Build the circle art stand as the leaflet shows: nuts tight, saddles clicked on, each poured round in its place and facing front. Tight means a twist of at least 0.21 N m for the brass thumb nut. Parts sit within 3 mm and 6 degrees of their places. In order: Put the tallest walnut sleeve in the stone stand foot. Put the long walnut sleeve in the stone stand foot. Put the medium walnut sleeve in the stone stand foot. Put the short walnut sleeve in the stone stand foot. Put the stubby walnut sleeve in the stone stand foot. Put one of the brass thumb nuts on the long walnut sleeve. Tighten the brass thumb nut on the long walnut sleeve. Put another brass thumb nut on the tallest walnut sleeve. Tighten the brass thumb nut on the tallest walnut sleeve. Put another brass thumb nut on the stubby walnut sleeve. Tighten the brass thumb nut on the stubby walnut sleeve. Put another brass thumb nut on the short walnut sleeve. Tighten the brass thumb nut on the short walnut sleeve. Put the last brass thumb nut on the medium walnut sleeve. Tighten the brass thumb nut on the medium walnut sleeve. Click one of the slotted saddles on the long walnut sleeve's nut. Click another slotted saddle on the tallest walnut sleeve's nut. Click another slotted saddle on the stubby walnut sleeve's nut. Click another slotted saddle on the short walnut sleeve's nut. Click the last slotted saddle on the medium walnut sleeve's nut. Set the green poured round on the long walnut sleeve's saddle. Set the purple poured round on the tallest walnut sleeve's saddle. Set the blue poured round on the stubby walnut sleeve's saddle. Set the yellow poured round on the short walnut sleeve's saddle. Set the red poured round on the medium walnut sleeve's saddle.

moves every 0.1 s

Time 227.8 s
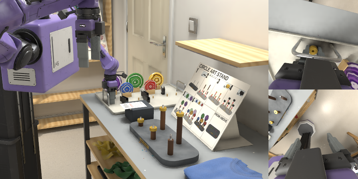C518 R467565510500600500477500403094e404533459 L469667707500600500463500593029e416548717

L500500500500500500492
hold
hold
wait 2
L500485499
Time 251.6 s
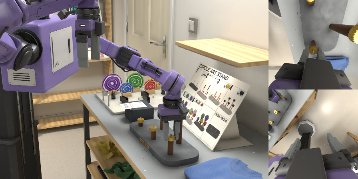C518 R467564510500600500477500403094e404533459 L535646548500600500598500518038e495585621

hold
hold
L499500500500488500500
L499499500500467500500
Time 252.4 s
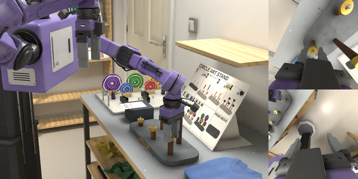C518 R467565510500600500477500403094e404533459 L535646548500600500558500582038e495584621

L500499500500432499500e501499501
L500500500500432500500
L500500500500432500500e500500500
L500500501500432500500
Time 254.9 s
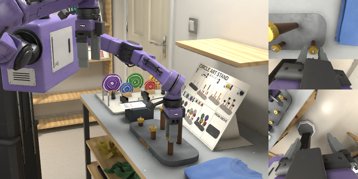C518 R467565510500600500477500403094e404533459 L535646548500600500519500402038e497579622

hold
L499500500500500500492
L499499500500500500492
hold
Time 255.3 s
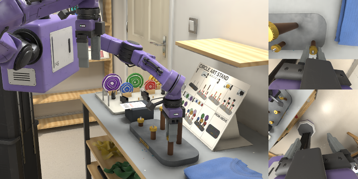C518 R467565510500600500477500403094e404533459 L535646548500600500519500402027e497579622

hold
L499500500500511500492
L499500500500531500500e499503501
L499500500500549500500
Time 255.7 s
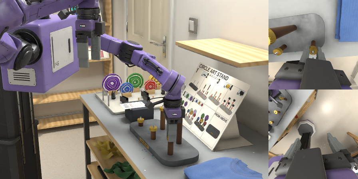C518 R467565510500600500477500403094e404533459 L535646548500600500508500400027e497579622

L499500500500560500500e498505502
L499500501500563500500
L499500501500564500500e498506501
L499500501500564500500
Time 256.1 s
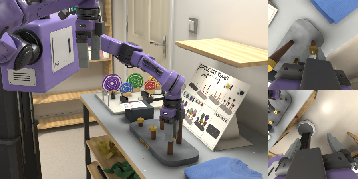C518 R467565509500600500477500403094e404533459 L535647548500600500435500424027e497580622

L500500501500564500500
L500500501500565500500e499504500
L500500501500565500500
L500500501500564500500e498506500
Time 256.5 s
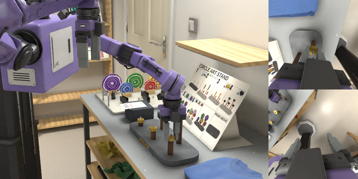C518 R467565509500600500477500403094e404533459 L535647548500600500401500489027e496582622

L500500501500564500500
L500500501500564500500e498504500
L501500501500564500500
L501500501500557500500e499503500
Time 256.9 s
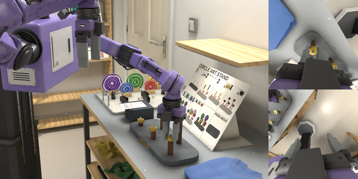C518 R467564509500600500477500403094e404533459 L535647548500600500418500558027e496583622

L501500501500545500500
L501500501500535500500
L501500501500529500500
L501500501500523500500e499502500
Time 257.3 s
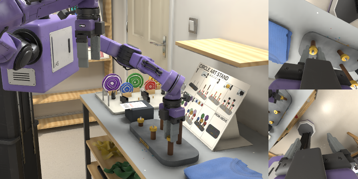C518 R467564510500600500477500403094e404533459 L535647548500600500448500585028e496583622

L501500501500515500500
hold
hold
hold
L500500500500501500516
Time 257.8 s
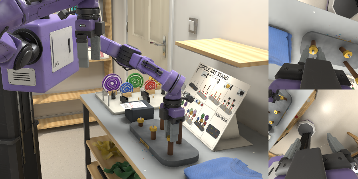C518 R467565510500600500477500403094e404533459 L535647548500600500455500589028e495583622

hold
hold
hold
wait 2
L500486501
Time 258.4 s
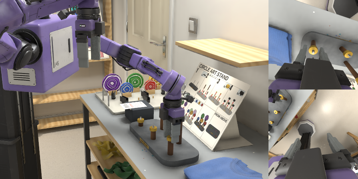C518 R467565510500600500477500403094e404533459 L535647548500600500456500590044e495583622

L498473504500499500497
L489465520500495500500e513493534
L478469541500489500497e516497557
L469481560500484500500e513503576
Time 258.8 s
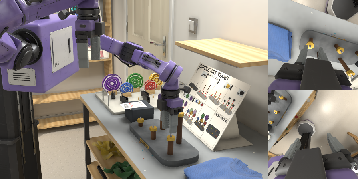C518 R467565509500600500477500403094e404533459 L533637553500600499452501588039e499581631

L465492571501480500500e506503583
L464501575501479501500e498502583
L466504577501478502496e491499580
L470506578501478502500e484496579
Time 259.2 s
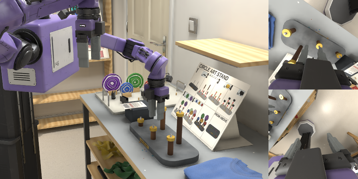C518 R467564510500600500477500403094e404533459 L523635574502600499436502576035e500582658

L475506579501478502500e477494577
L480506581501478502500e470491575
L484505582501478501500e463488573
L487506583501478501500e457485569
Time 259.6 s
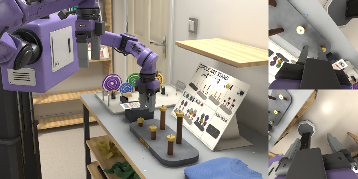C518 R467564510500600500477500403094e404533459 L515637603501600499417501555035e491580684

L490506583501477501497e452480565
L494505583501477501500e448476559
L497505583501477501500e446471552
L499505583500478501500e444470544
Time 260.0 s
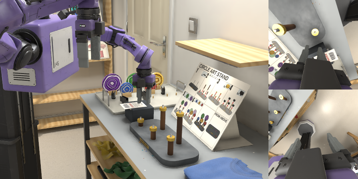C518 R467565510500600500477500403094e404533459 L512639630501600500405501532032e474572704

L501506583500478501500
L504505583500478500500
L506505583501478500500
L507505582501478500500
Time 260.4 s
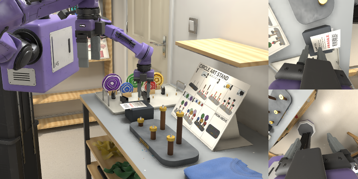C518 R467564510500600500477500403094e404533459 L513641658500600499400500507032e456562715

L508505582501478500500
L508506582500478500500
L508508581500479500500
L508513579500479500500e486491502
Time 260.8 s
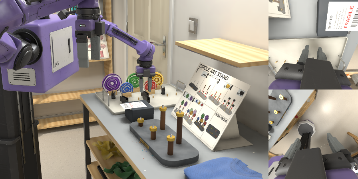C518 R467565510500600500477500403094e404533459 L516643685500600499402500482032e446556718

L507519573501481500500e494495501
L506524557501485500500e504500499
L503525538501490500500
L502519519
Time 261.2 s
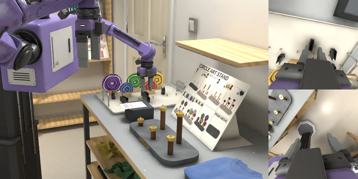C518 R467564510500600500477500403094e404533459 L518649704500600500406500465032e445555718

hold
hold
hold
hold
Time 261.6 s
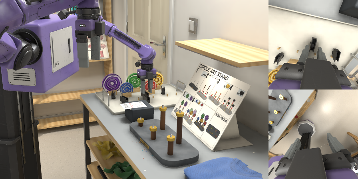C518 R467565510500600500477500403094e404533459 L518653708500600500407500462032e446556718

L500500500
L500506500500502500500
L501517500500505500500
L501527500500506500500
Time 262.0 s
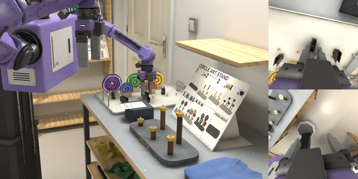C518 R467564510500600500477500403094e404533459 L518656707500600500406500465032e447557718

L501531501500505500500
L501525500
L500515500
hold
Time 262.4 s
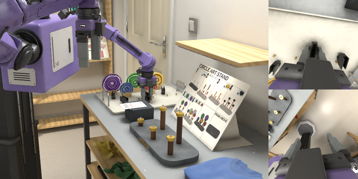C518 R467565510500600500477500403094e404533459 L519663708500600500405500468032e450560717

hold
L500500500500500500468
L500500500
hold
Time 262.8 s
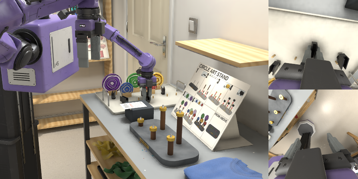C518 R467565510500600500477500403094e404533459 L518663708500600500405500468018e451560717

hold
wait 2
L500487499
L501473496
L503455484
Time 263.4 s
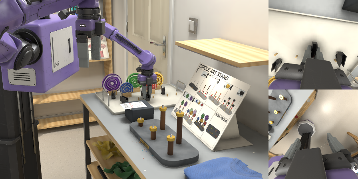C518 R467565510500600500477500403094e404533459 L519659707500600500405500468018e449559717

L504447470
L506449452
L508458438500499501500
L510468429
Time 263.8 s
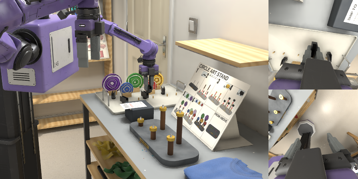C518 R467564510500600500477500403094e404533459 L521643691500600500405500468018e447556718

L511474424
L511478423500499500500
L511478422
L510478422500498500500
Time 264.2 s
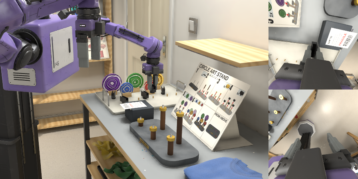C518 R467564510500600500477500403094e404533459 L524635666500600500406500466018e457561715

L510478422e546520477
L510479423e548520472
L510479423499499500500e549520466
L511479423e550516460
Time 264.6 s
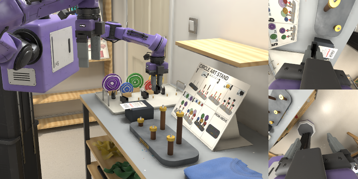C518 R467565510500600500477500403094e404533459 L527629643500600500406500465018e473568706

L511478423500498499500e550511454
L510479425e547506451
L509480429e542501450
L508483440500499500500e533499456
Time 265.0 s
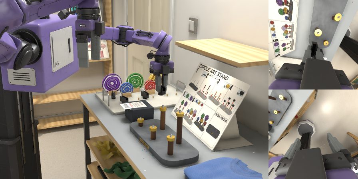C518 R467565510500600500477500403094e404533459 L531621615500600501407500464018e489571690

L506487454499499500500
L503492473
L501496487
hold
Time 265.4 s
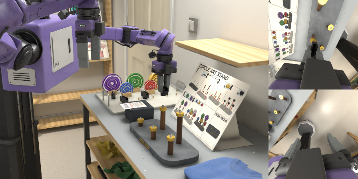C518 R467565509500600500477500403094e404533459 L532618606500600500407500463018e495570681

hold
hold
hold
L500513500
L500525500
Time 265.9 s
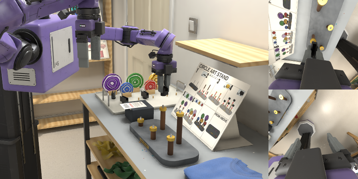C518 R467565509500600500477500403094e404533459 L532619606500600500407500463018e495570681

L500532500
L500529500e497516499
L500522500
L500516500
